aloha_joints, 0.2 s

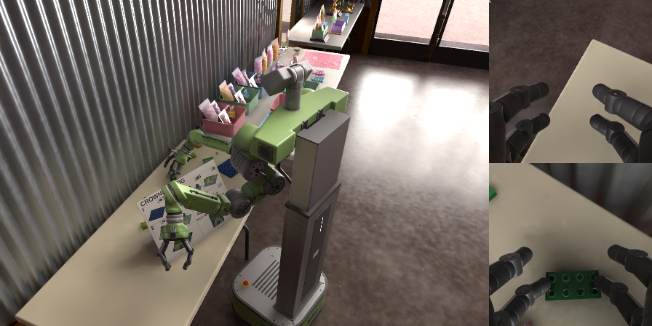R joints -21 31 27 39 47 -77 71, 686 134 44, 34 54 -77, 84 -54 0, 76, tips 18 -46 147, 18 46 147, -18 33 148, -18 -30 146. L joints 70 -39 96 73 92 136 -95, 73 607 227, -45 46 -77, 71 71 0, 43, tips 18 30 146, 18 -30 147, -18 -30 147, -18 30 147. Torso joints 594. Base. Camera -607 1069 1279, 50 -62 -60, -77 -64 1
[1.226, -0.672, 1.680, 1.272, 1.603, 2.373, -1.659, 0.34, 0.018, 0.030, 0.146, 0.018, -0.030, 0.147, -0.018, -0.030, 0.147, -0.018, 0.030, 0.147, -0.361, 0.535, 0.475, 0.682, 0.813, -1.349, 1.237, 0.60, 0.018, -0.046, 0.147, 0.018, 0.046, 0.147, -0.018, 0.033, 0.148, -0.018, -0.030, 0.146, 0.594, 0.000, 0.000, 0.000]

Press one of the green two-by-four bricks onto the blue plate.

[1.226, -0.672, 1.681, 1.271, 1.602, 2.374, -1.660, 0.34, 0.018, 0.030, 0.146, 0.018, -0.030, 0.146, -0.018, -0.030, 0.146, -0.018, 0.030, 0.146, -0.360, 0.538, 0.470, 0.678, 0.814, -1.345, 1.233, 0.60, 0.018, -0.046, 0.147, 0.018, 0.046, 0.147, -0.018, 0.015, 0.142, -0.018, -0.016, 0.142, 0.594, 0.000, 0.000, 0.000]
